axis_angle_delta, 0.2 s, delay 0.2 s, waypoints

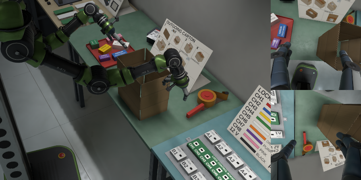R 751 -270 301, 5 37 -93, -50 81 30, 109, tips 0 -64 146, 12 63 147, -12 63 147. L 594 192 308, 48 -7 -87, 23 -95 20, 126, tips 0 75 145, 12 -74 146, -12 -74 147. Base. Camera 151 -1409 1513, 24 68 -69, 95 -31 1

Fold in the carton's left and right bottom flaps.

right position: 0.1 0.0 -0.1; rotation: 0.81 0.57 0.10 0.1; gripper: 11.0; index: 0.0 0.0 0.0; middle: 0.0 0.0 0.0
left position: 0.1 0.0 -0.1; rotation: -0.76 0.29 -0.58 0.2; thumb: 0.0 0.0 0.0; index: 0.0 0.0 0.0; middle: 0.0 0.0 0.0
base: 0.6 5.0 -2.4
